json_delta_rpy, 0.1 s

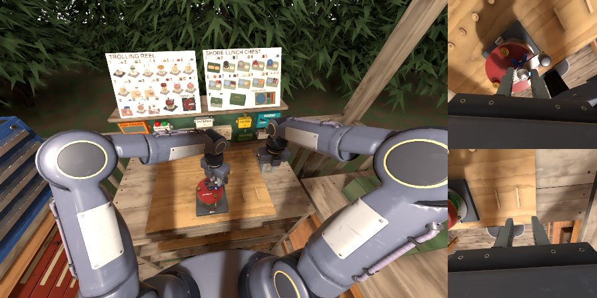R 416 -249 214, 0 0 -100, 0 -100 0, 31. L 416 -28 178, 0 0 -100, -69 -72 0, 28. Base. Camera 54 -12 723, 71 -10 -70, -14 -99 0

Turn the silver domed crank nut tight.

{"left": {"rotation": {"roll": 0.0, "pitch": 0.0, "yaw": 12.3}}}
